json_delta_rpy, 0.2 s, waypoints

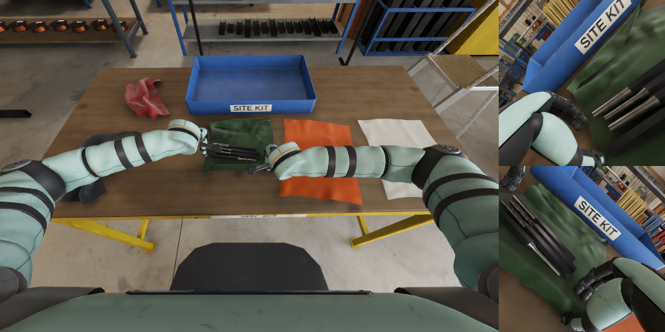R 433 -59 14, 1 11 -99, 100 -3 1, 26, tips 13 20 105, 18 59 106, 3 59 105. L 499 152 17, 1 -2 -100, -100 -5 -1, 39, tips 12 -13 105, 17 -65 105, 3 -66 105. Base. Head 0 55. Camera 99 1 556, 52 0 -86, 0 -100 0

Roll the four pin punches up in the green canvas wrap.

{"right": {"position": {"x": 0.0, "y": 0.1, "z": -0.7}, "rotation": {"roll": 0.1, "pitch": -0.1, "yaw": 0.0}, "grip": 0.33, "thumb": {"thumb_x": 0.0, "thumb_y": 0.1, "thumb_z": 0.0}, "index": {"index_x": -0.3, "index_y": 0.0, "index_z": -0.3}, "middle": {"middle_x": 0.0, "middle_y": 0.3, "middle_z": 0.4}}, "left": {"position": {"x": -0.2, "y": -0.1, "z": -1.0}, "rotation": {"roll": -0.1, "pitch": 0.0, "yaw": -0.2}, "grip": 0.48, "thumb": {"thumb_x": 0.1, "thumb_y": -0.2, "thumb_z": -0.4}, "index": {"index_x": 0.0, "index_y": -0.1, "index_z": 0.0}, "middle": {"middle_x": 0.1, "middle_y": 0.5, "middle_z": -0.1}}, "base": {"forward": 0.0, "left": 0.2, "turn_left": 0.0}}
